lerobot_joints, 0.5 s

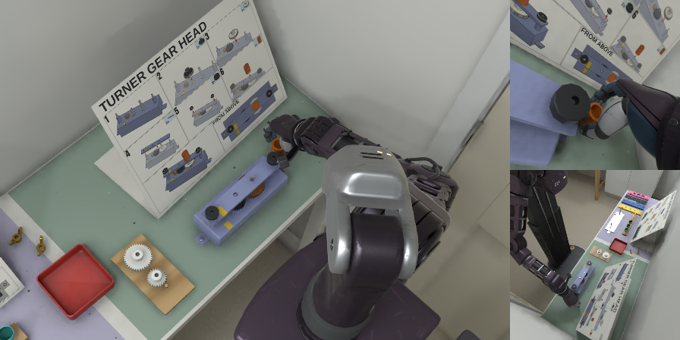R joints -1 44 -15 71 33 -29 22, 420 -415 29, 1 0 -100, 97 -25 1, 43, tips 13 12 105, 20 67 106, 5 67 106, -8 34 50, -18 34 45. Torso joints 851. Base. Camera 2 235 1323, 28 -39 -88, -72 -69 8
{"j1.pos": -1.0, "j2.pos": 43.8, "j3.pos": -15.1, "j4.pos": 71.3, "j5.pos": 32.7, "j6.pos": -29.0, "j7.pos": 21.8, "grip.pos": 53, "thumb_x.pos": 12.6, "thumb_y.pos": 11.5, "thumb_z.pos": 104.5, "index_x.pos": 19.9, "index_y.pos": 66.9, "index_z.pos": 105.6, "middle_x.pos": 4.8, "middle_y.pos": 67.2, "middle_z.pos": 105.5, "ring_x.pos": -7.9, "ring_y.pos": 34.0, "ring_z.pos": 49.5, "little_x.pos": -18.2, "little_y.pos": 34.0, "little_z.pos": 44.6, "t1.pos": 851.1, "forward.pos": 0.0, "left.pos": 0.0, "turn_left.pos": 0.0}

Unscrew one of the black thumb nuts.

{"j1.pos": -5.2, "j2.pos": 45.8, "j3.pos": -9.7, "j4.pos": 82.0, "j5.pos": 29.0, "j6.pos": -37.3, "j7.pos": 28.3, "grip.pos": 31, "thumb_x.pos": 13.1, "thumb_y.pos": 21.8, "thumb_z.pos": 103.5, "index_x.pos": 19.9, "index_y.pos": 62.7, "index_z.pos": 105.1, "middle_x.pos": 4.8, "middle_y.pos": 63.3, "middle_z.pos": 104.5, "ring_x.pos": -8.0, "ring_y.pos": 33.6, "ring_z.pos": 54.4, "little_x.pos": -17.7, "little_y.pos": 33.0, "little_z.pos": 48.7, "t1.pos": 851.1, "forward.pos": 0.0, "left.pos": 0.0, "turn_left.pos": 0.0}
